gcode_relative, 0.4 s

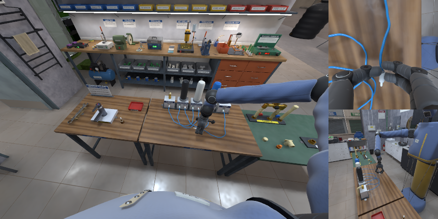R 647 -268 61, 1 0 -100, -96 29 -1, 0, tips 0 -14 158, 15 5 160, -15 12 160. Base. Camera 137 -3 859, 68 3 -74, 4 -100 0

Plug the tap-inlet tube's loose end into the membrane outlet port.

G91 G1 X29.3 Y-36.5 Z6.0 A0.5 B-0.5 C-16.6 S0.0
